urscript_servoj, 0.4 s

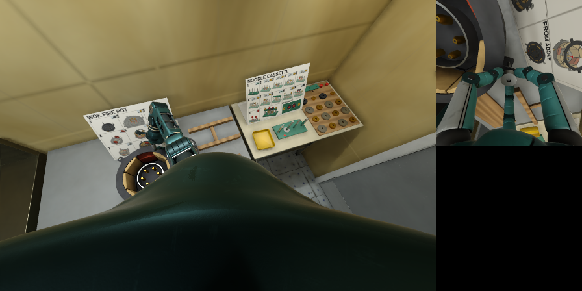R joints -30 38 47 37 -100 69, 450 290 135, 0 0 -100, 80 -60 0, 26, tips 0 -21 153, 17 10 153, -19 11 153. Torso joints 839. Base. Camera 91 1 911, 41 -1 -91, -2 -100 0
servoj([-0.5257, 0.6560, 0.8233, 0.6438, -1.7526, 1.2036])
rq_move(211)
set_thumb([0.000, -0.021, 0.153])
set_index([0.017, 0.010, 0.153])
set_middle([-0.019, 0.011, 0.153])
set_torso([0.839])
set_base([0.000, 0.000, 0.0000])

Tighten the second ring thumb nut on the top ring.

servoj([-0.5361, 0.3981, 1.2781, 0.5940, -1.3077, 2.0988])
rq_move(243)
set_thumb([0.000, 0.008, 0.135])
set_index([-0.018, -0.010, 0.124])
set_middle([0.016, -0.010, 0.125])
set_base([0.000, 0.000, 0.0003])
